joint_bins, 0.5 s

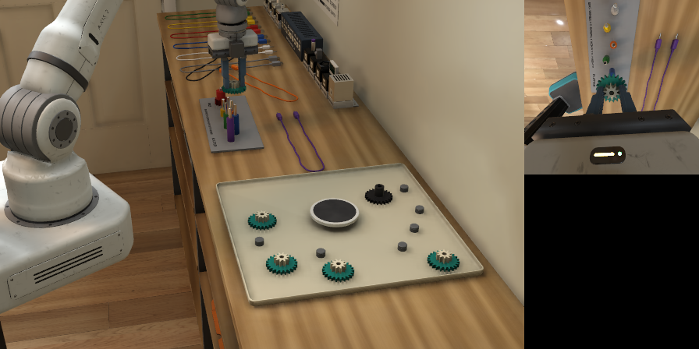R joints -20 43 84 0 53 133, 641 214 149, 0 0 -100, 92 -38 0, 27. Torso joints 580. Base. Camera -367 -1116 837, 55 67 -49, 77 -64 -1

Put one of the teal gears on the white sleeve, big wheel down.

108 182 37 129 163 159 43 128 128 128 128
